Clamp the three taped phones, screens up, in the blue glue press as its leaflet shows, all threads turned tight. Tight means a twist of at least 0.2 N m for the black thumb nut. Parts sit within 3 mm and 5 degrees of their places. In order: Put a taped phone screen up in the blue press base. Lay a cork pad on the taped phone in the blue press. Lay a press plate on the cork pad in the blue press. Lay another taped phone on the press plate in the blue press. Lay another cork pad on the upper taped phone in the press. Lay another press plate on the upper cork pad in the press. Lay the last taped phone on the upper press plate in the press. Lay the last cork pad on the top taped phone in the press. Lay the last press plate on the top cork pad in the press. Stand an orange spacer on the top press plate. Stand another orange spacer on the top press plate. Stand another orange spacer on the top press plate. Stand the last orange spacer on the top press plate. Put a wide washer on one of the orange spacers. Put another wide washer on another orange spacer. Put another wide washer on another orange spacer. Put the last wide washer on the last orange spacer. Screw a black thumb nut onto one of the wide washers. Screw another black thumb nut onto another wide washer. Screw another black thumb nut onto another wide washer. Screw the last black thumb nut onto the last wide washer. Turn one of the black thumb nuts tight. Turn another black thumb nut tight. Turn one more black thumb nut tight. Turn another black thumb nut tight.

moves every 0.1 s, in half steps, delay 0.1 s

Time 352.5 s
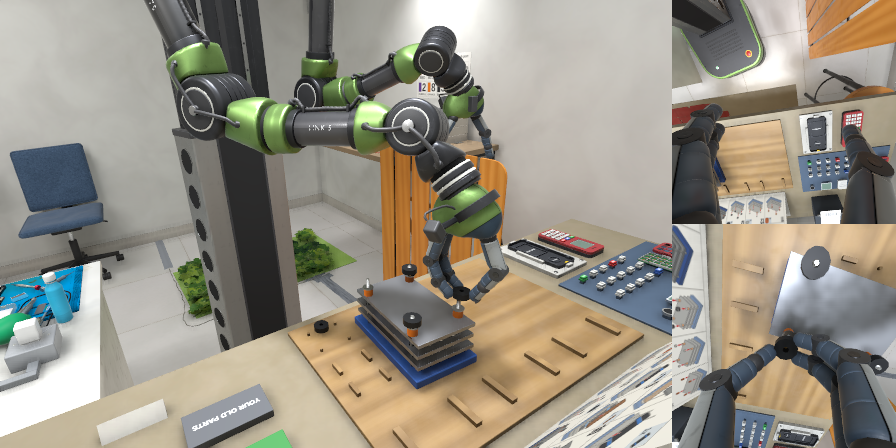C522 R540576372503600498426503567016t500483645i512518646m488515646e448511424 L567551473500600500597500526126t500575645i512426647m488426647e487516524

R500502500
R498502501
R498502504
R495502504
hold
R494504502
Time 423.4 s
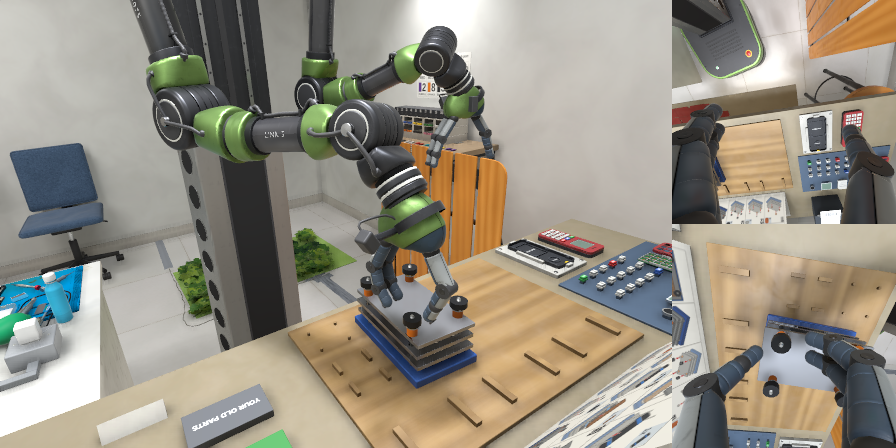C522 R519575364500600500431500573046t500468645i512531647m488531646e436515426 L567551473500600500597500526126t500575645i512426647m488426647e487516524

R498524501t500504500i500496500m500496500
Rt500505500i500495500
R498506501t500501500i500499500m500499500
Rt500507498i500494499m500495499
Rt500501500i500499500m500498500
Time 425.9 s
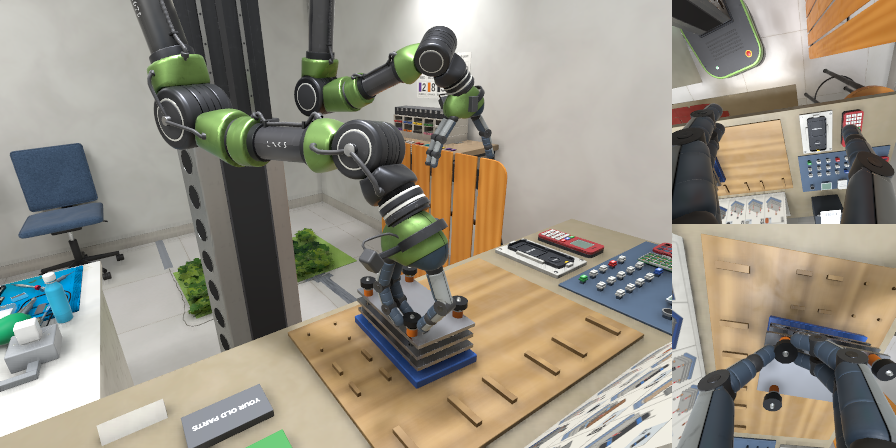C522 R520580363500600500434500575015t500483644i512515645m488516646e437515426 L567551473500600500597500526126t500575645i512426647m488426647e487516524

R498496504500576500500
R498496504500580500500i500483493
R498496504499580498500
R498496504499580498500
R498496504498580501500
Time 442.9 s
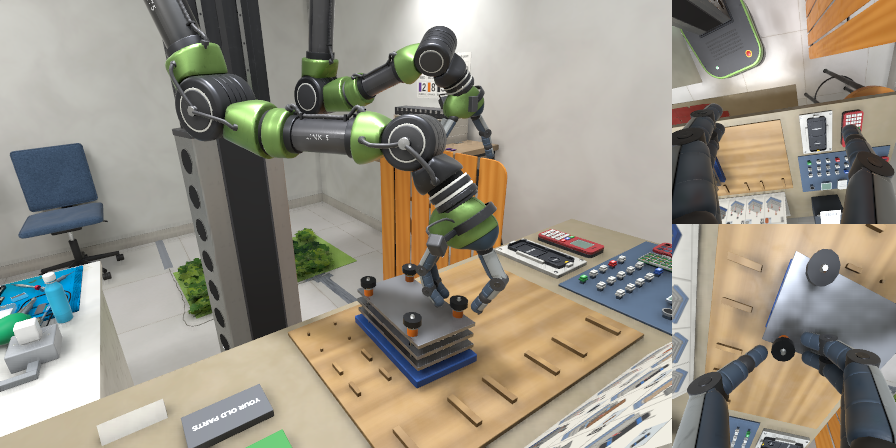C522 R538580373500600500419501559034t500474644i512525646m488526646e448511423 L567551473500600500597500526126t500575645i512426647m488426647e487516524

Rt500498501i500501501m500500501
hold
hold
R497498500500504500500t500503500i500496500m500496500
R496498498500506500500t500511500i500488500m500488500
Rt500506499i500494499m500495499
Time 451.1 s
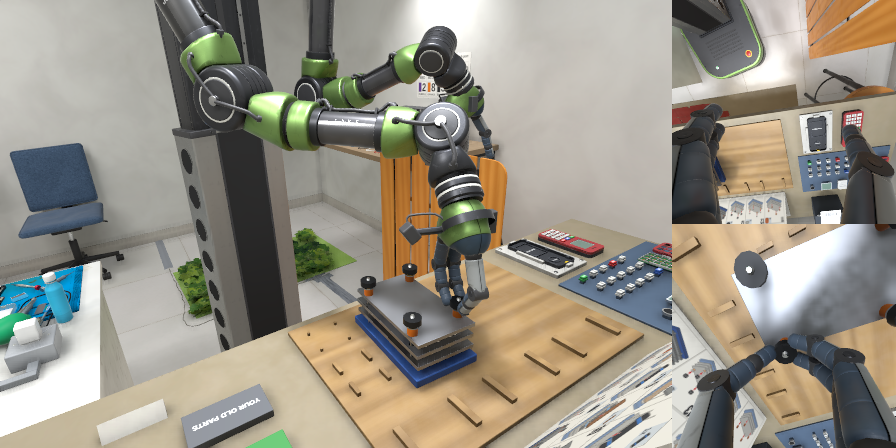C522 R538580372500600500483500599013t500484644i512513645m488515646e456508423 L567551473500600500597500526126t500575645i512426647m488426647e487516524

R500496503500526500500
R500496503500526500500
R500496503499526498500
R498498501500494500500i500486494m500480491
hold
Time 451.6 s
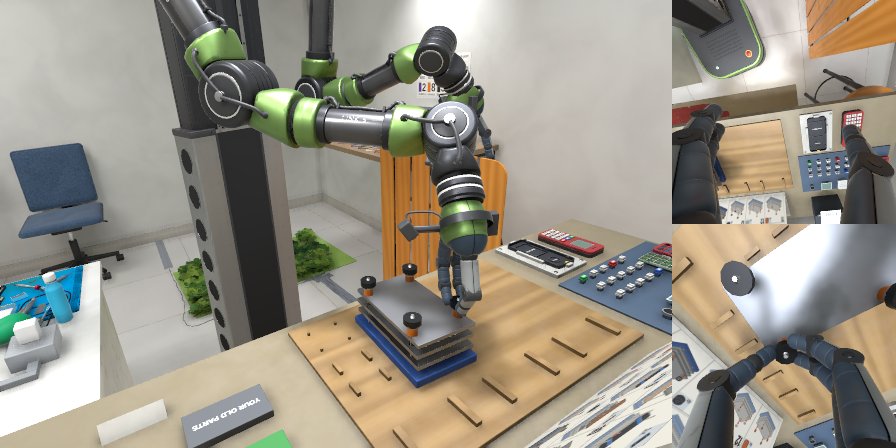C522 R538580372500600500499500600013t500484644i512512645m488516646e459507422 L567551473500600500597500526126t500575645i512426647m488426647e487516524

hold
hold
hold
R500498503499522498500
R498498504499542498500
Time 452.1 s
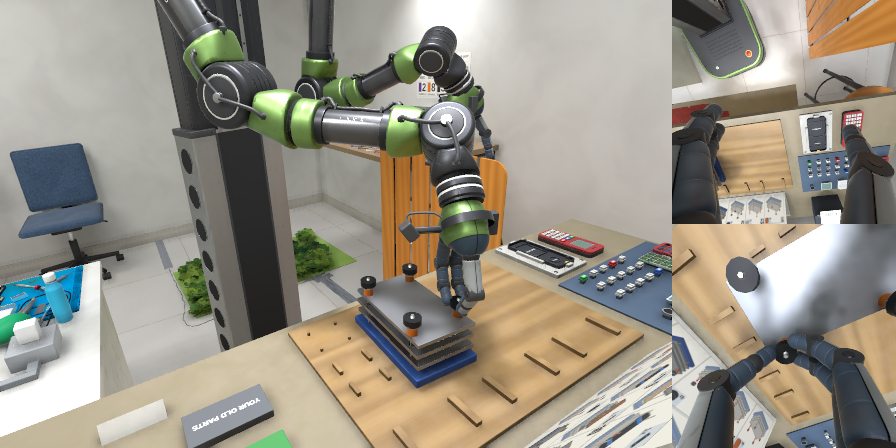C522 R538580372500600500491500600013t500484644i512512645m488516646e458507422 L567551473500600500597500526126t500575645i512426647m488426647e487516524

R498498504500558500500
R500498503500564500500
R503498503500566500500m500477490
R504496502499562498500t500523489i500491496m500476489
R506496501498546501500
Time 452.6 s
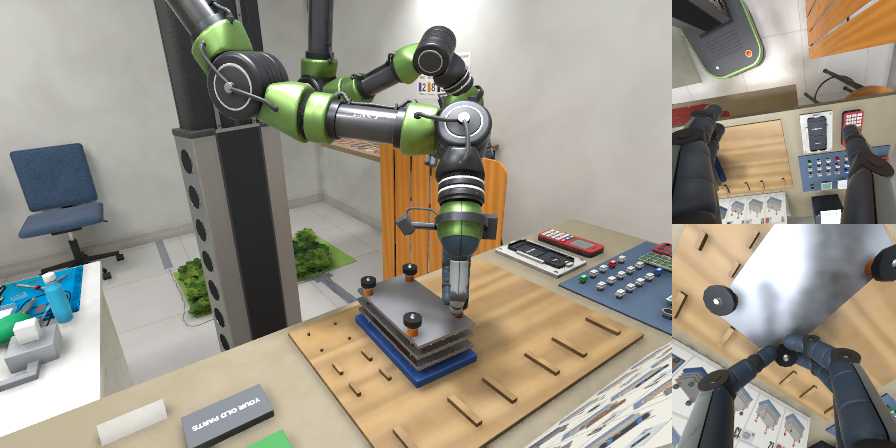C522 R537580373500600500530500595011t500485643i512508644m488517646e463504421 L567551473500600500597500526126t500575645i512426647m488426647e487516524

hold
Ri500495497m500474488
R506496498499504498500
hold
hold
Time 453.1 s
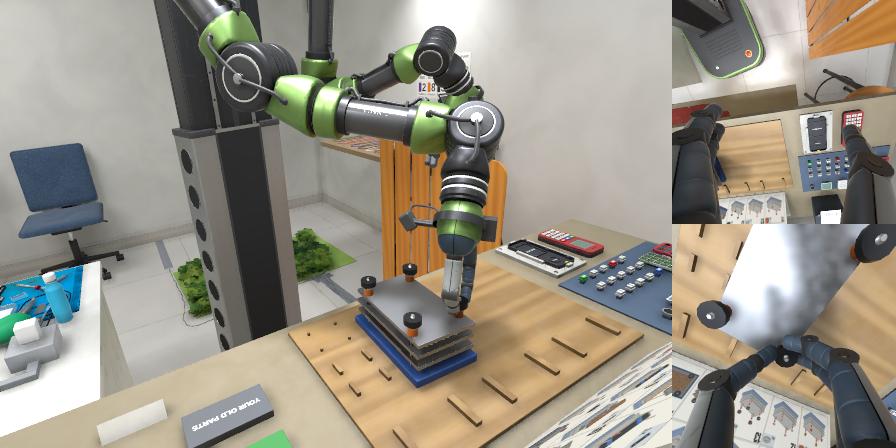C522 R537580373499600500543500590010t500485643i512507643m488518646e468501419 L567551473500600500597500526126t500575645i512426647m488426647e487516523

hold
R500500500500500500500i500496498
hold
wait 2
R498498501500500500500
hold
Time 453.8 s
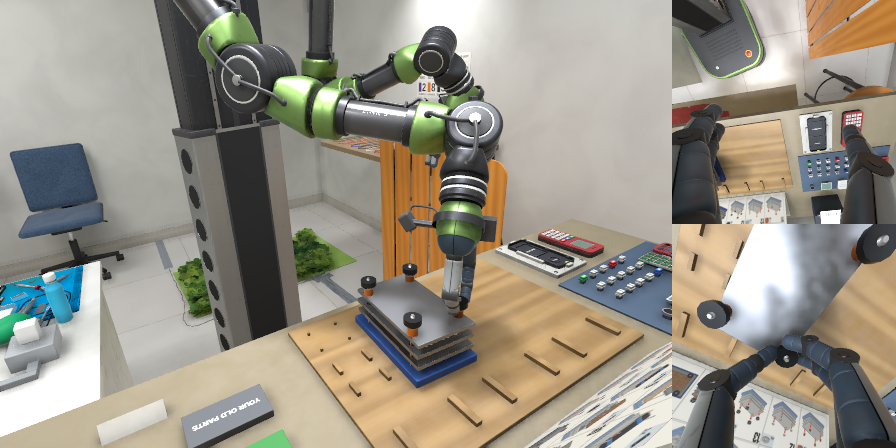C522 R537581373500600500543500591010t500485643i512507643m488518646e467501419 L567551473500600500597500526126t500575645i512426647m488426647e487516523

Ri500497499m500473487
hold
R498498501500500500500
hold
hold
hold
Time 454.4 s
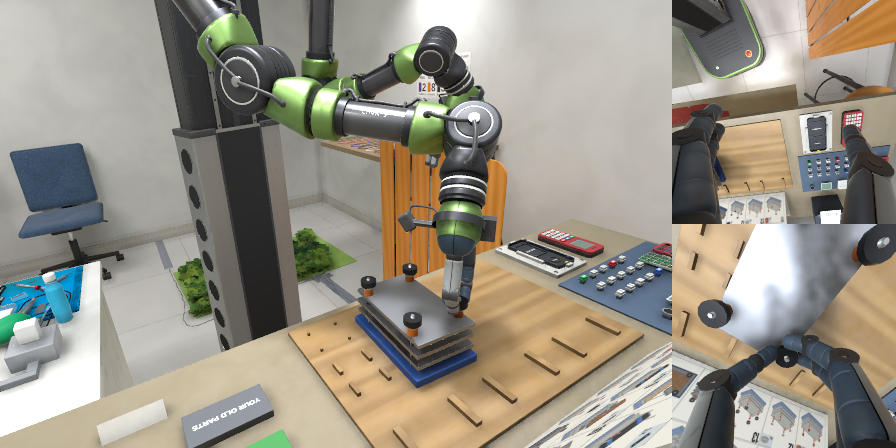C522 R536580373500600501541500591010t500485643i512507644m488519646e466502419 L567551473500600500597500526126t500575645i512426647m488426647e487516524

R503498500t500518492i500497499m500477490
R507496499499502498500t500507497i500499499m500491497
Rt500499500i500501500m500501500
R507494499499500498500
R507482499499486498500t500499500i500502500m500501500
R507468499499470498500t500498500i500504500m500502500
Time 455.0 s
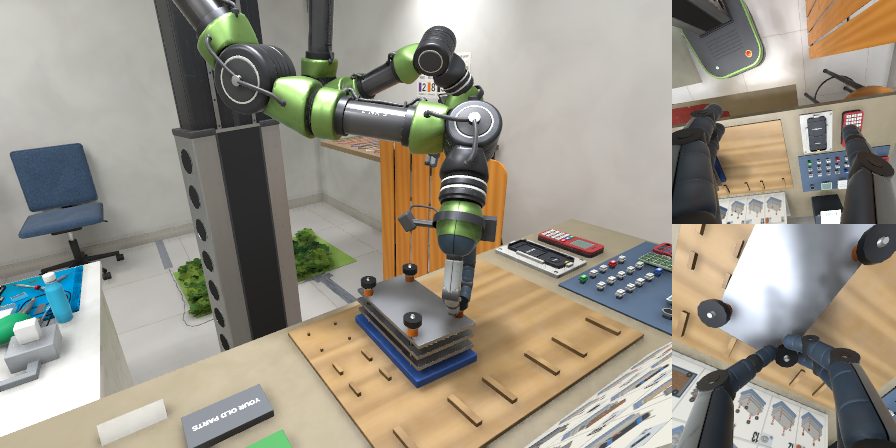C522 R537580373500600500542500591014t500483644i512508644m488520646e467501419 L567551473500600500597500526126t500575645i512426647m488426647e487516524

R506448501499444498500t500492500i500513501m500507500
R503432500499422498500t500484501i500523501m500511500
R494430505498404501500t500487501i500521501m500508500
R489432512500396500500t500492501i500512501m500505500
R480450529499394498500t500498501i500504501
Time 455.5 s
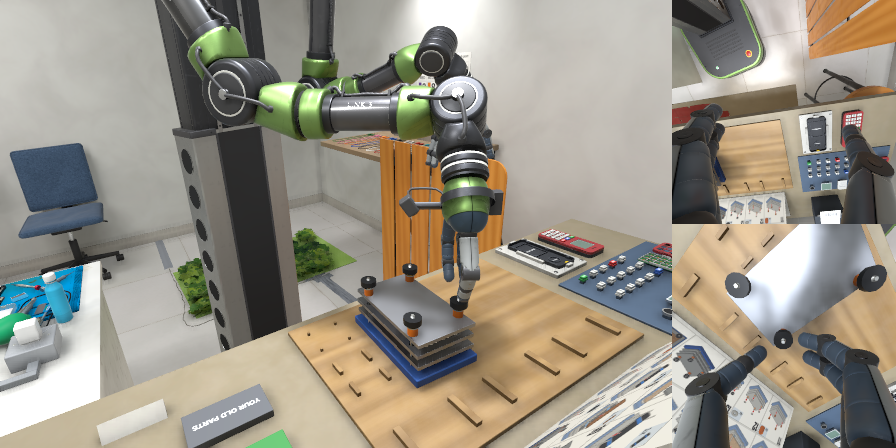C522 R538571373500600500504500600041t500470644i512527645m488529646e458507423 L568551473500600500597500526126t500575645i512426647m488426647e487516524

R473472549499394498500i500500501
R460504574499402498500
R454528592499410498500
R449546602500422500500
R451550598500432500500
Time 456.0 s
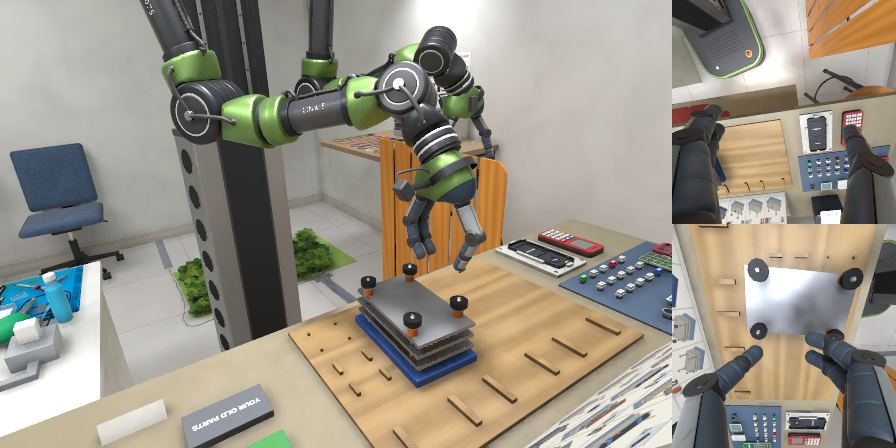C522 R533567383500600500437500578046t500468645i512531646m488531646e441514429 L567551473500600500597500526126t500575645i512426647m488426647e487516524

R460542580500446500500
R470534561502460499500
R481532537502476499500
R490534519
R495532507
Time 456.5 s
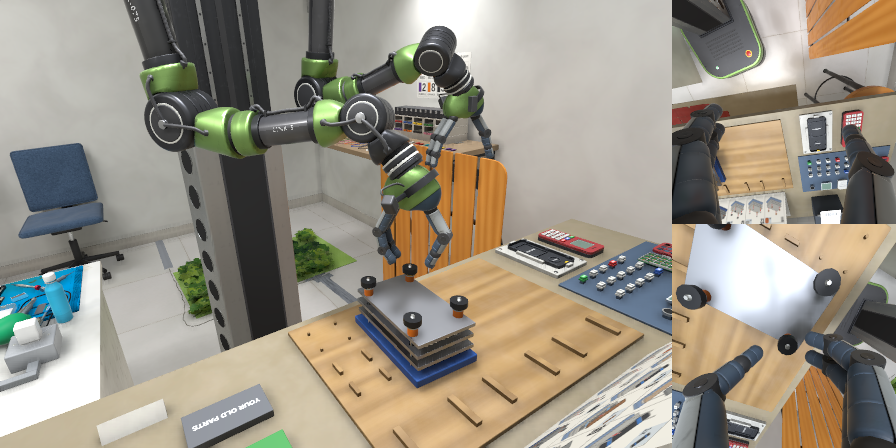C522 R525575399500600499413500549046t500468645i512531646m488531646e428517435 L567551473500600500597500526126t500575645i512426647m488426647e487516523

R497524503t500504500i500496500m500496500
R498514501t500505500i500495500m500495500
Rt500501500i500499500m500499500
Rt500508498i500494499m500494499
Rt500501500i500499500m500499500
